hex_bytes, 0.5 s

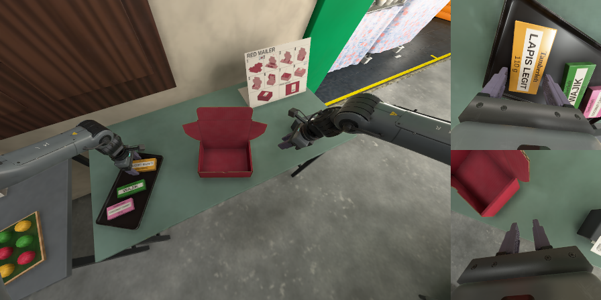R 247 558 331, -31 93 21, 56 0 83, 30. L -442 709 291, 0 100 0, 13 0 -99, 74. Base. Head 0 62. Camera 738, 0 88 47, 100 0 0

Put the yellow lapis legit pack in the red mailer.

800800800800800800AE97FE80585C7FD7FE7E1428800800800800800
